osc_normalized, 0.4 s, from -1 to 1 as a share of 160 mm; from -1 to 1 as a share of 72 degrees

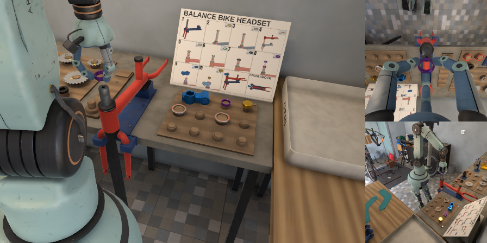R 274 122 238, 1 -1 -100, 37 93 0, 31, tips 0 -23 146, 20 11 146, -21 12 146. Base. Camera -195 -296 598, 70 28 -66, 40 -92 4

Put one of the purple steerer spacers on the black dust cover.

[0.004, 0.001, -0.022, 0.000, 0.000, 0.000, 0.78, 0.000, -0.009, 0.003, 0.016, 0.012, 0.010, -0.025, 0.008, 0.012, 0.000, 0.000, 0.000]
